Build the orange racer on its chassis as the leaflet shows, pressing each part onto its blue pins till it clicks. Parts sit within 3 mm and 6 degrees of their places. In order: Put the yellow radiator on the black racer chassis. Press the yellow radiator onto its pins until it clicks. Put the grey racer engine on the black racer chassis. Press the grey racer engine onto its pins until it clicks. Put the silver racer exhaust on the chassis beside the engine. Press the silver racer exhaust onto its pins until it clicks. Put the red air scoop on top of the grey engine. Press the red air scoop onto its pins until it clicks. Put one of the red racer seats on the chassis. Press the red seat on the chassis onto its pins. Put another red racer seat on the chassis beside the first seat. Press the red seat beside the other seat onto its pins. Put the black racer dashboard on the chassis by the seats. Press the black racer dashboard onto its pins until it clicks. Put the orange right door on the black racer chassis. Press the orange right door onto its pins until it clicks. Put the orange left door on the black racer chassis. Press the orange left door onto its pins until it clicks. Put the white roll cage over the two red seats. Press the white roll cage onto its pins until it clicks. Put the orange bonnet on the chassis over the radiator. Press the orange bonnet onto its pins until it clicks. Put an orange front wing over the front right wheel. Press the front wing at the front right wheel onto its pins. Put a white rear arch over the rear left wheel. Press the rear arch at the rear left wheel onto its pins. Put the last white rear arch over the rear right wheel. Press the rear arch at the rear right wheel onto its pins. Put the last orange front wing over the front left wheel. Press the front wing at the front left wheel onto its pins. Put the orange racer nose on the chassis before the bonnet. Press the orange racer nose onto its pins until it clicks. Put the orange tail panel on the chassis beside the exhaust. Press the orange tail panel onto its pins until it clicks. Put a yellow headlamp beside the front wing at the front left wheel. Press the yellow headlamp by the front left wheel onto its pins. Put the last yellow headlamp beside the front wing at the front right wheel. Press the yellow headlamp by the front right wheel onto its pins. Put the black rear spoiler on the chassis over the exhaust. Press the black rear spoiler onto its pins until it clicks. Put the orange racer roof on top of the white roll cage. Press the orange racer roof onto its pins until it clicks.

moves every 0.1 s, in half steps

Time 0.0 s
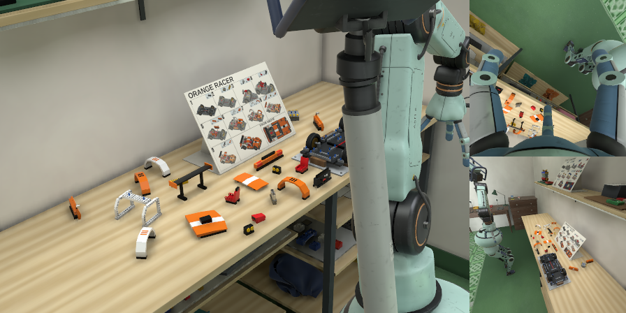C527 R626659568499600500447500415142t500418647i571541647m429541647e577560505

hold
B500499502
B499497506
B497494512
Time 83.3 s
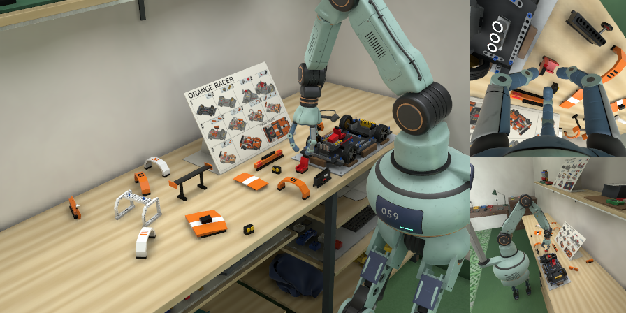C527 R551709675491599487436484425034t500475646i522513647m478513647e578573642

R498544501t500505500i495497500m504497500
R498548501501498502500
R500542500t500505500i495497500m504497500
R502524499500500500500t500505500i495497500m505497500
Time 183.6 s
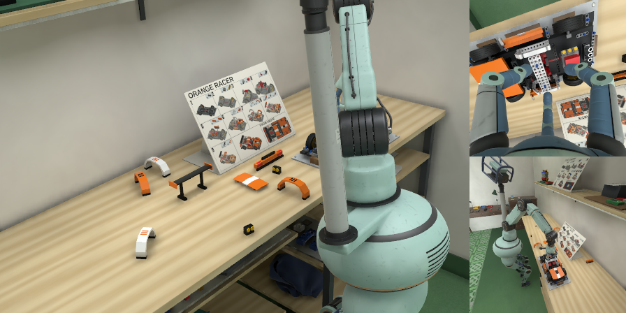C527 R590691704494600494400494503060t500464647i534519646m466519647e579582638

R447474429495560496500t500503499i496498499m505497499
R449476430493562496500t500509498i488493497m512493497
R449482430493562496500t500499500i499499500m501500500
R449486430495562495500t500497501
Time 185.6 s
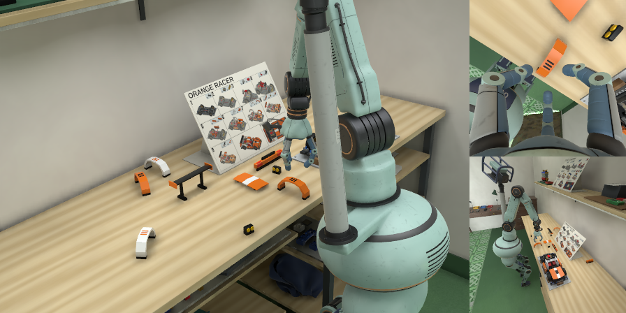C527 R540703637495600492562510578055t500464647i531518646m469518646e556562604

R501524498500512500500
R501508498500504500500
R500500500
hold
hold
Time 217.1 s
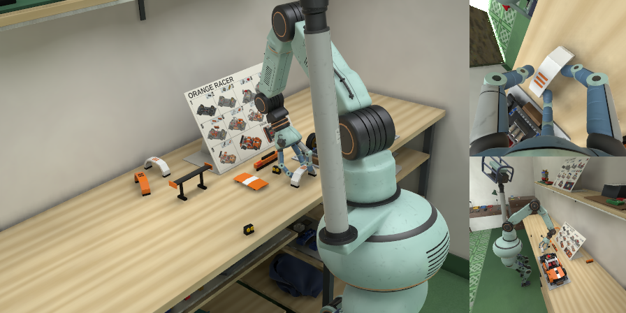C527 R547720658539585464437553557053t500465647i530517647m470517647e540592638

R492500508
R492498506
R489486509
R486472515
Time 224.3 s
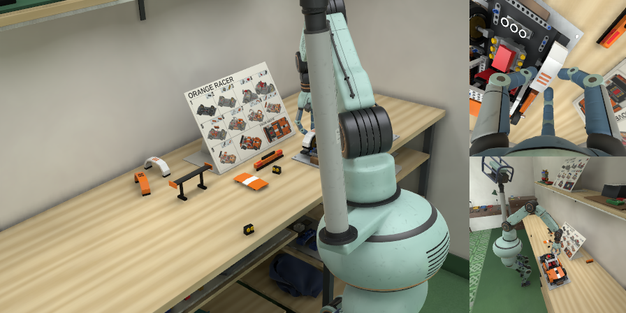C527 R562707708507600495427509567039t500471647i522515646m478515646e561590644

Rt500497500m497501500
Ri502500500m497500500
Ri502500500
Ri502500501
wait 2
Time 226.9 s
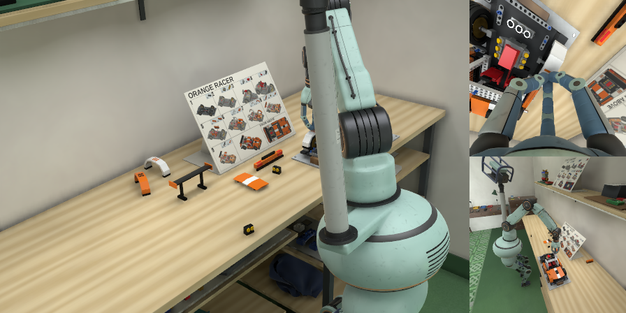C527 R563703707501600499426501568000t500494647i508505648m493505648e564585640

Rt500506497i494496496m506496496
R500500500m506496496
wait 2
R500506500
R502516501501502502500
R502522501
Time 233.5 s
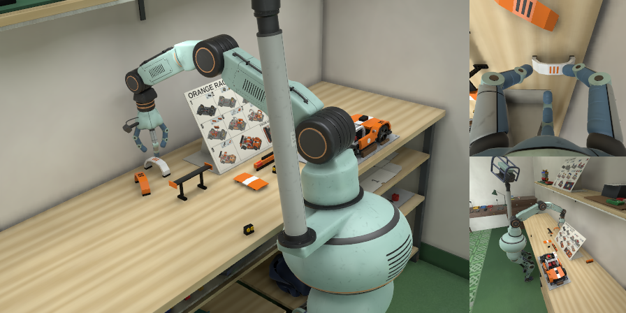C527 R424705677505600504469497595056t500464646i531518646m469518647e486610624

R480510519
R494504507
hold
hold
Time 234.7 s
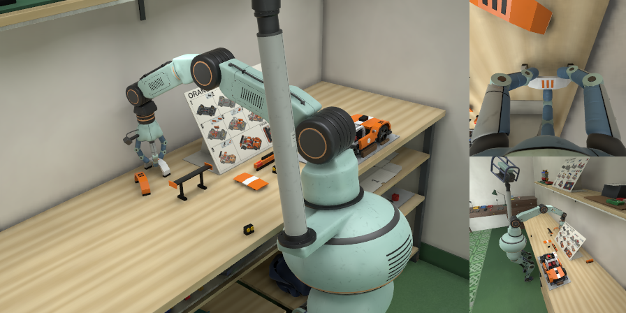C527 R423717679505600505469497595036t500475646i522512646m476514647e483620626

Rt500503499i496499499m506496498
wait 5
R500498500t500503499i496500499
R500482500
R500462500
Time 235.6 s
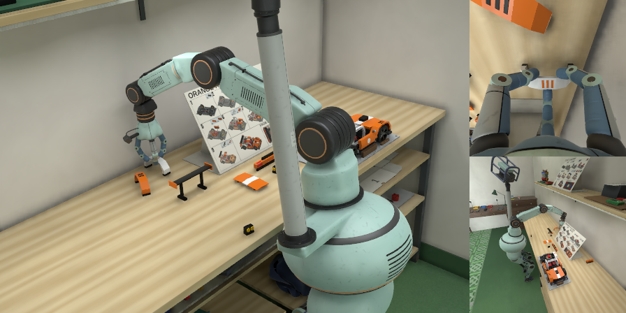C527 R423714679505600505469497595035t500476646i521512646m476513647e483620626

R500454500
R500460500
R500478500
hold
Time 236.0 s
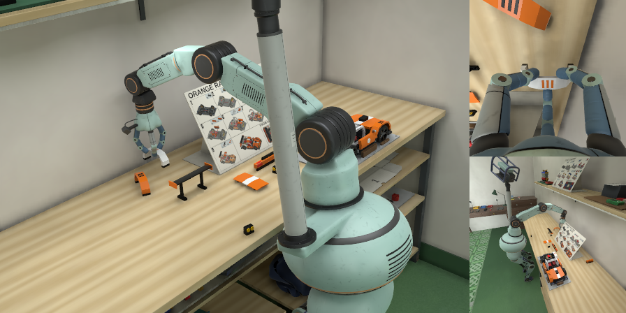C527 R423707679504600505469497595035t500476646i521512646m476513647e485615625

hold
hold
R516484486
R534466468
R552448452
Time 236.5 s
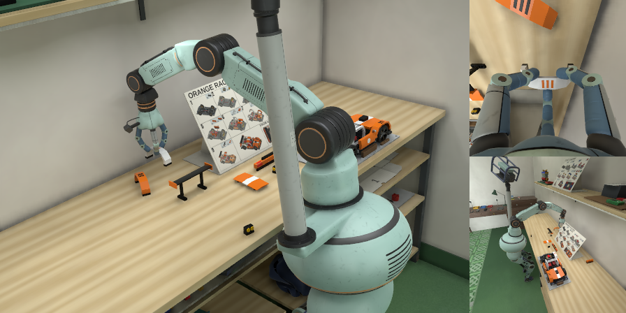C527 R426704676504600505469496595035t500476646i521512646m476513647e487607623

R566438439
R574430433
R580430435499498498500
R591440446499492498500
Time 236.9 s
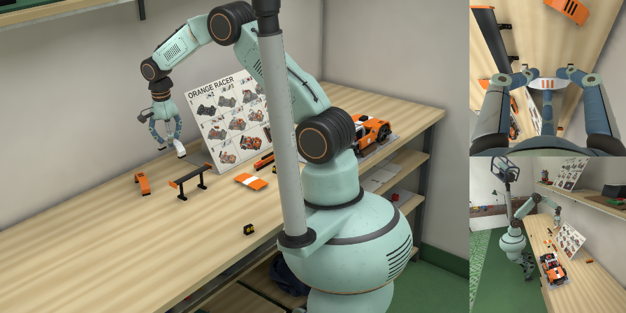C527 R442690662504600506468496595035t500476646i521512646m476513647e500584613

R604454462498484499500
R611474482496476499500
R614490500497472497500
R616500509499470498500
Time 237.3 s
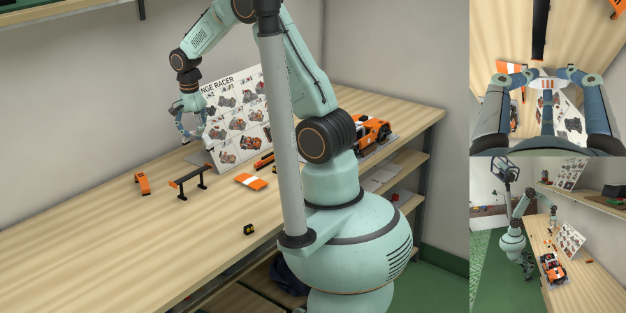C527 R466683658503600505453497588035t500476646i521512646m476513647e516570605

R615504513498468499500
R615504513498466499500
R615504513499466498500
R613504512499468498500
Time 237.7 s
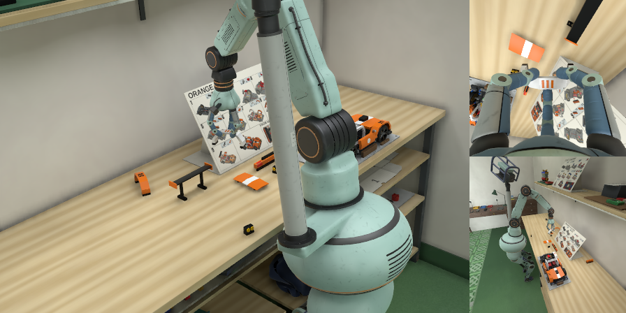C527 R491684660501600505433497574035t500476646i521512646m476513647e527564602

R615504513501468498500
R614506515500468500500
R614506516500466500500
R611504518501466498500i497501500m507496498
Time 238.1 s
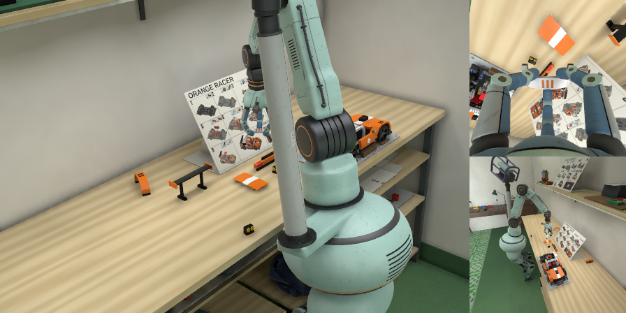C527 R516685663499600505417497555035t500476646i521512646m476513647e535561601

R611504520501466498500
R612506522499464498500
R612506524499464498500
R609504528501464498500
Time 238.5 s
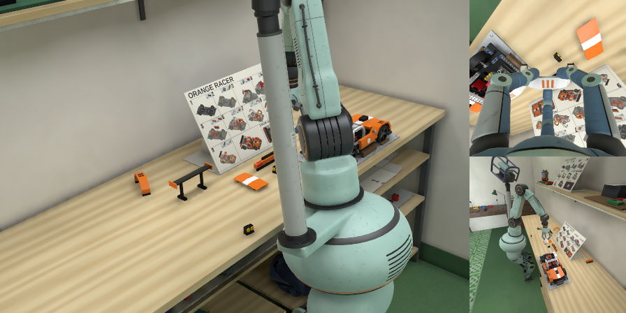C527 R541686668498600504405497531035t500476646i522513647m477513647e541561604

R608504529502462499500
R608506529501462498500
R608506531501462498500
R608506531502462499500
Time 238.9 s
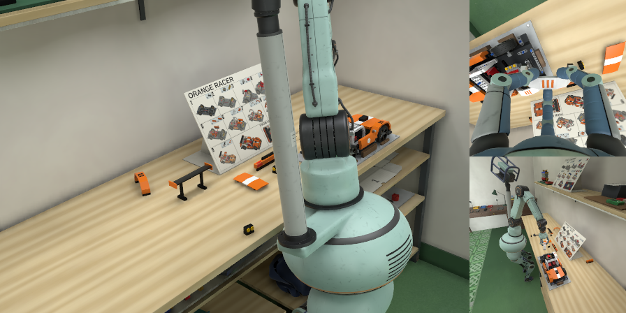C527 R564687674496600504400496503035t500476646i522513647m477514647e549563611

R606506531502462499500
R600506529501464498500
R589508524501468498500
R562522517502478499500
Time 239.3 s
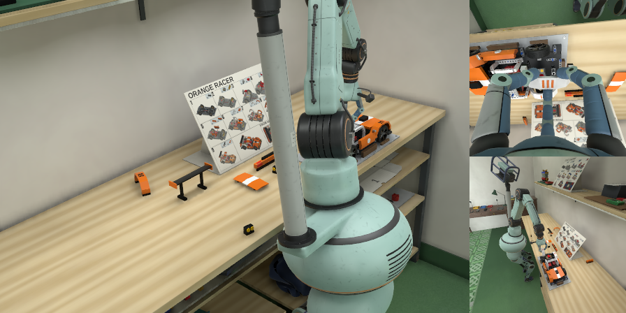C527 R586689680495600504403496476035t500476646i522513647m477514647e559568619

R535534509502488501500
R513526506
R503510503501500498500
R498500499
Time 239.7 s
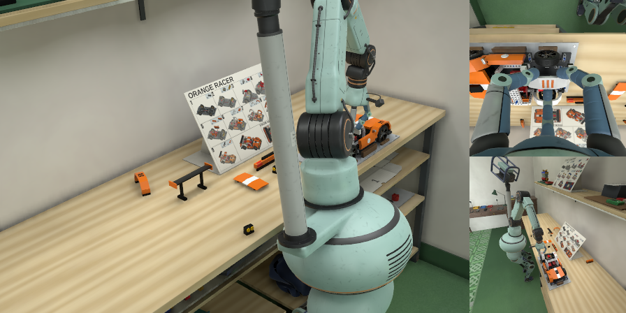C527 R591694681494600504404496471035t500476646i522513647m477514647e563571623

hold
hold
hold
R501514502498500499500
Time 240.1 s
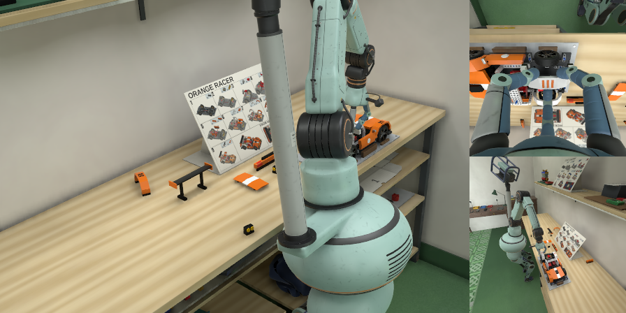C527 R591694681495600505404496471035t500476646i522513647m477514647e563571623

R503530505496500501500
R503542505t500502500i496500499
R501544502
R500536500
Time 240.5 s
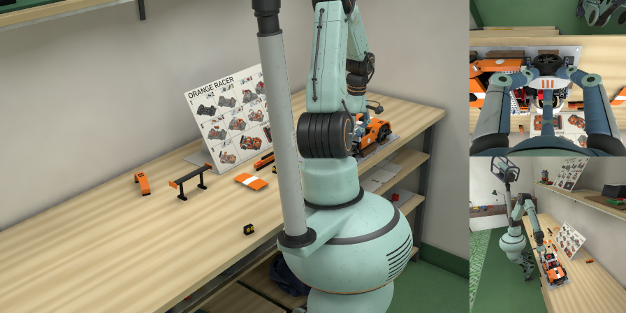C527 R591701682494600502404495471035t500476646i522513647m477513647e565575628

R501528498
R501520498
R500514500
R500508500
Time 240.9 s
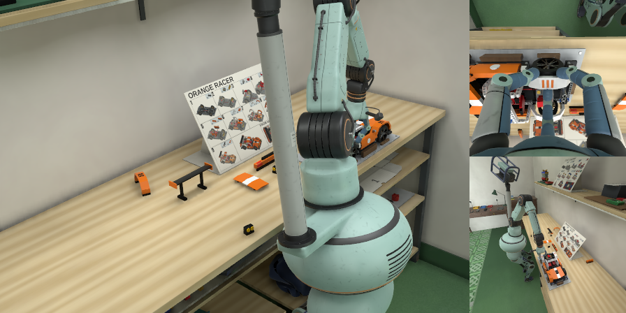C527 R591706682494600503404495471035t500476647i522512647m476513647e566577631

hold
hold
Rt500501499i497500499m505497498
Rt500501500i499500500m502499500
Rt500499500i501501500m499501500
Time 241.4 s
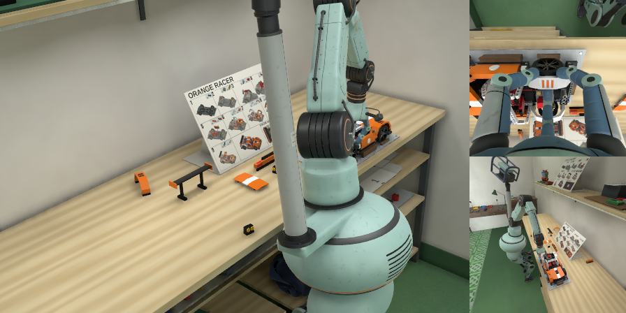C527 R591707682495600503404496471036t500475647i522512647m476514647e566578631

Rt500497500i503502500m497502500
Rt500495500i505503500m496502500
Rt500494500i505503500m496502499
Ri503502500m499501500
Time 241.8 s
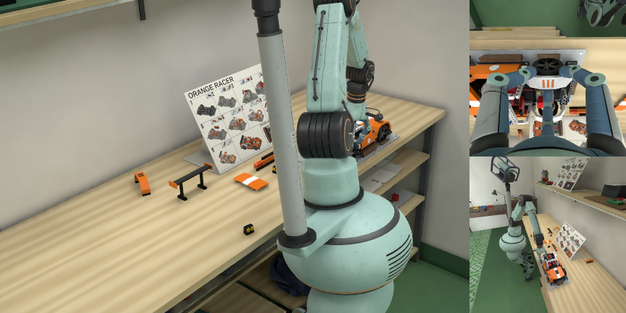C527 R591707682495600503404496471046t500470647i527515647m472516647e566578631

hold
hold
hold
R500486500
R500474500
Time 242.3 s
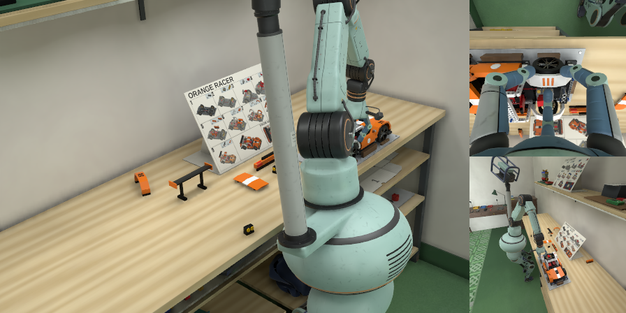C527 R591705682495600503404496471047t500468647i527516647m472516647e566577630

R498480499
R498492501t500505500i496497500m505497500
R499500502499500498500
R499500502t500505500i496497500m505497500
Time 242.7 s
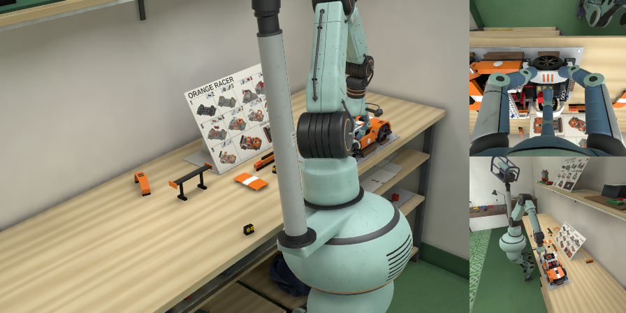C527 R591703682496600502404496471039t500473647i524514647m476514647e565576629

Rt500505500i495498500m505497500
R498500501t500505500i495498500m505497500
R498500501499500498500t500505500i495498500m505497500
Rt500505500i496497500m505497500
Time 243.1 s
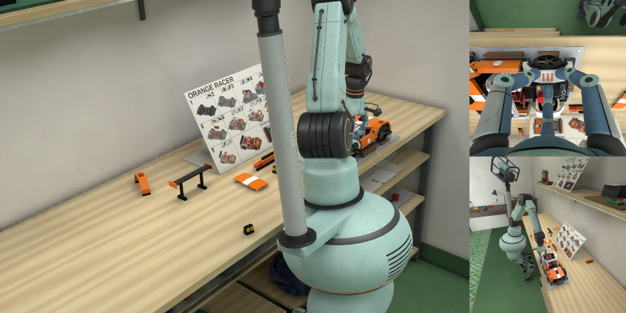C527 R591703682497600502404497471027t500479647i519511647m482511647e564576629

Rt500505500i496497500m505497500
R500498500499500498500t500505500i496497500m505497500
Rt500505500i495497500m505497499
R498500501t500505500i495497500m505497499
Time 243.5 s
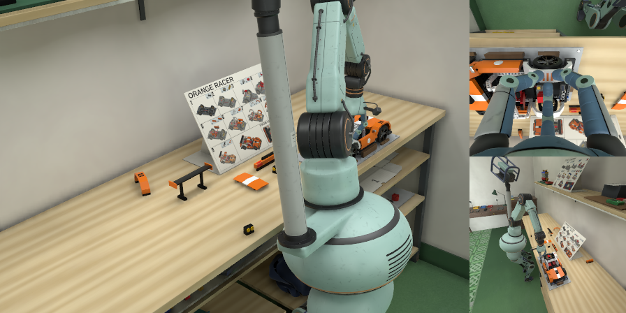C527 R591703682498600501404498471015t500485647i514508647m488508647e564576629

Rt500505500i495497500m505497500
R499500502499500498500t500505500i495497500m504497500
Rt500505500i495497500m504497500
R498500501499498498500t500505500i495497500m505497500
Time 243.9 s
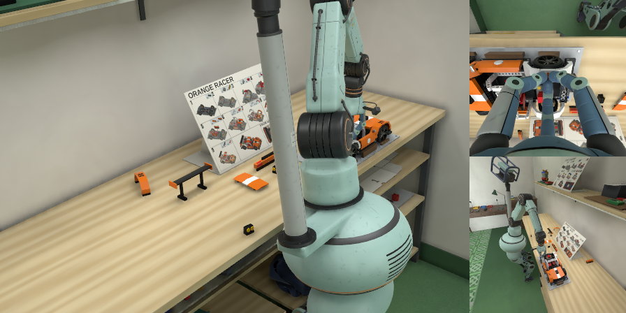C527 R591703682499600500404499471002t500491647i508505647m492504647e563576629

Rt500505500i495497500m505497500
R498500501t500505498i493496497m506497497
Rt500505497i493496496m506496496
Rt500506497i493496496m507496496
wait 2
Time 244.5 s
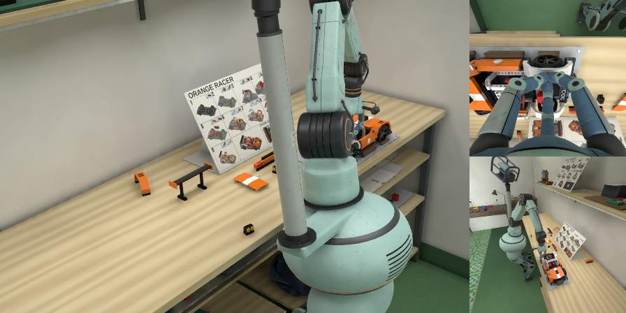C527 R590703683500600500405500470000t500493647i506504648m494504647e563576630

R500504500
R500514500501502498500
R500522500
R500522500
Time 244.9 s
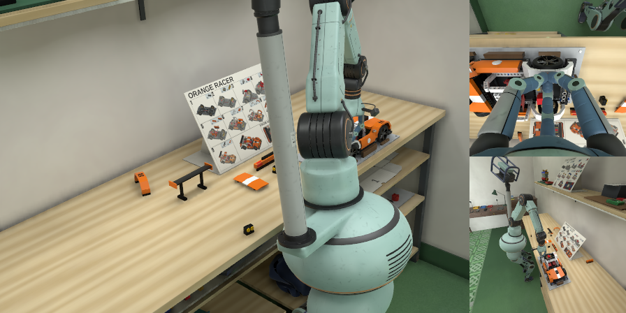C527 R590704683501600501404501471000t500493647i506503647m494503647e563577630

R499528498t500511495i486493492m514492492
R501532498498500499500t500525484i471484475m529483475
R501534498t500535472i460477456m540477456
R498534499t500535470i459476453m541476453
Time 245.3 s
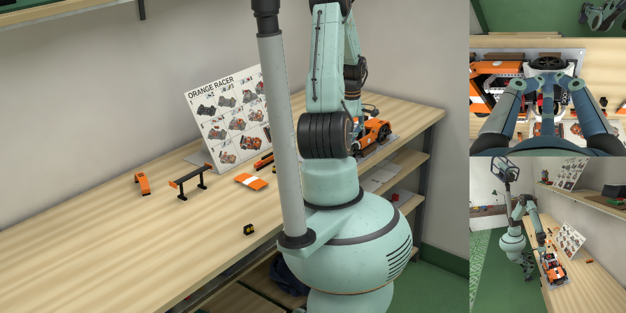C527 R590705683501600501404501471000t500495646i505503646m496503646e563577631

R498534499m540476454
R499536498i460477454
Rt500534472
hold
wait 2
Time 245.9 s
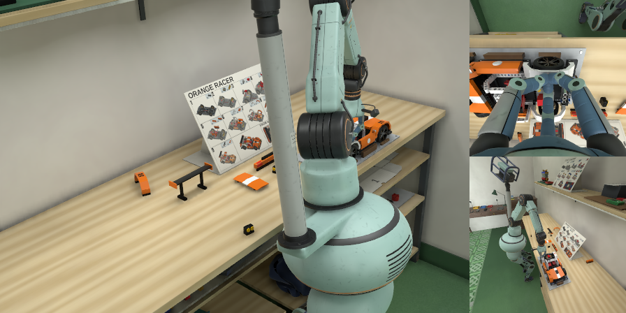C527 R590705683501600501404501471000t500495645i505503645m496503646e563577631

R499500502498500501500t500531475i463478460m537478460
R496496499495498503500t500517488i477486481m523486481
R486476498t500499499i498498497m502498497
R470454496t500492501i506503501m493503501
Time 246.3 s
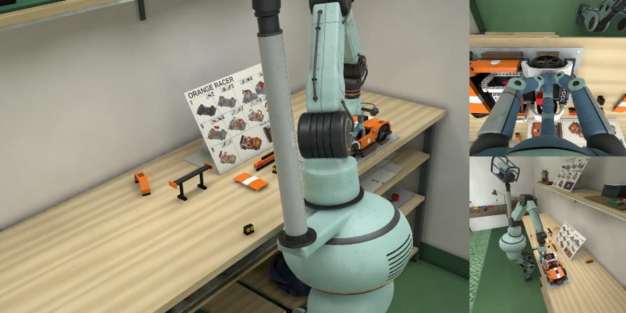C527 R589703682500600499405500470000t500493646i506503646m495503646e562576630

R438458491t500482501i516510501m484509501
R408476489501498498500t500476501i524514501m476514501
R389484488501496498500t500478500
R381484486
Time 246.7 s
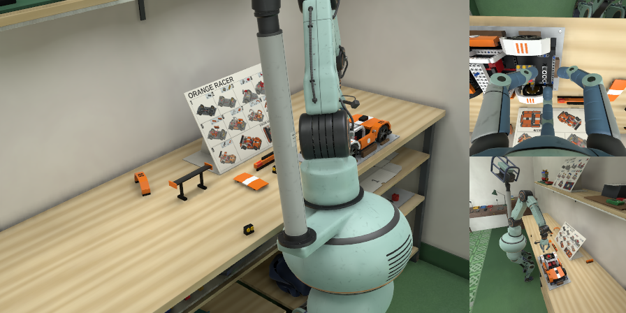C527 R571696680501600499405501469044t500470647i526515647m474515647e552570623

R379484486500498500500
R379484486500498500500
R379484486500498500500
R379484486500496500500
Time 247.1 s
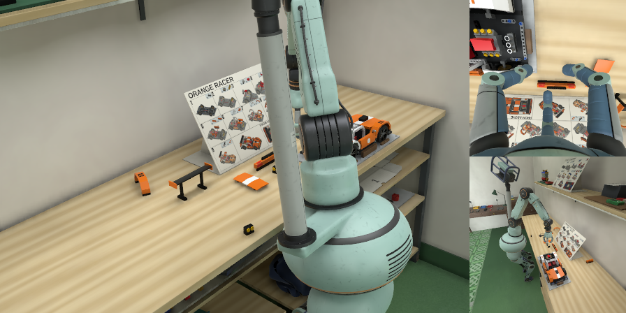C527 R544692677503600500405503467055t500464647i531518647m469518647e541567616

R379488486
R378492485501498502500
R378496483500498500500
R379498480500498500500
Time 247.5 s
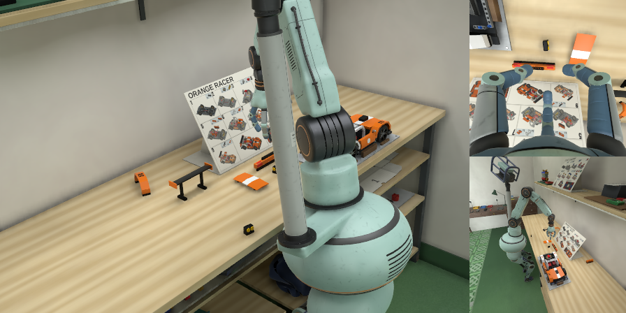C527 R517690674504600500406504466055t500464647i531518647m469518647e532567613

R379504480
R378508477499498502500
R380512478500496500500
R380516476
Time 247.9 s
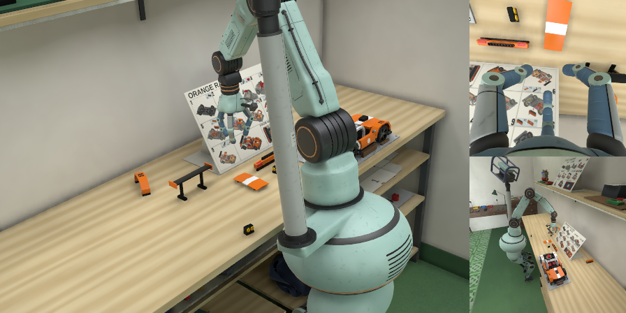C527 R490692669505600501407505464055t500464647i531518647m469518647e521571613

R381518474
R383516474499498502500
R382516476
R380518476500498500500
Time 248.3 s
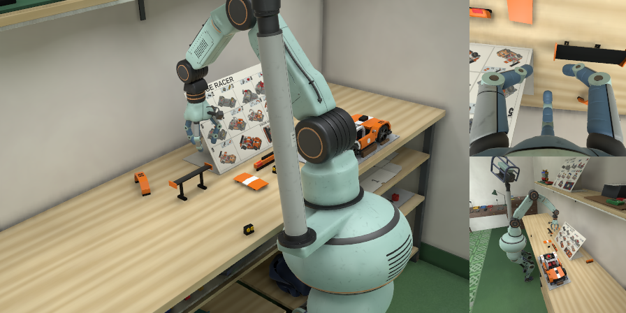C527 R464695663505600501407505463055t500464647i531518647m469518647e509578614

R380518476500498500500
R379518473
R383518474502498501500
R384516477
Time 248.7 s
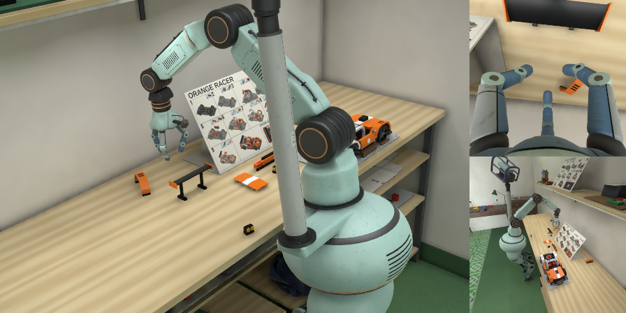C527 R437699657506600501408506461055t500464647i531518647m469518647e494590614

R386516477500498500500
R398518478
R428526484499498502500
R459532491
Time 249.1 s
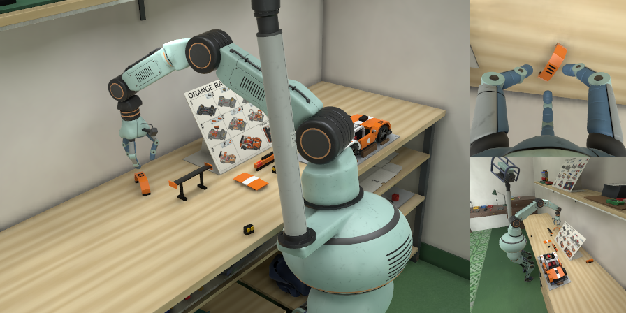C527 R416704653507600501409507460055t500464647i531518647m469518647e481605613

R485520496
hold
R502500501
hold
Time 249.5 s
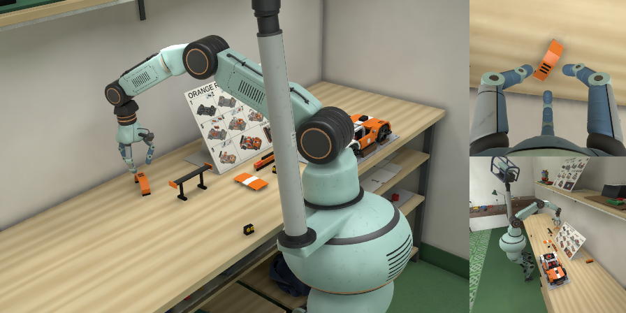C527 R414706652506600501409506460055t500464647i531518647m469518647e480608613

hold
hold
R499522502502500501500
R497544503502502499500t500506500i494497500m506497500
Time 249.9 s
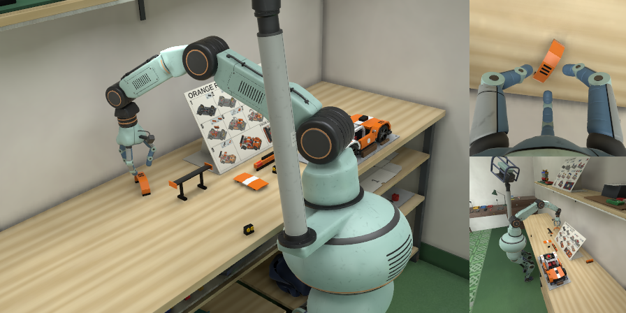C527 R414709652506600502409506460055t500464647i531518647m469518647e480608613

R497550503502502499500t500512500i489494500m511494500
R499544502t500512500i489494500m511494500
R500526500t500501500i497499499m502498499
Rt500503499i495497498m505497498
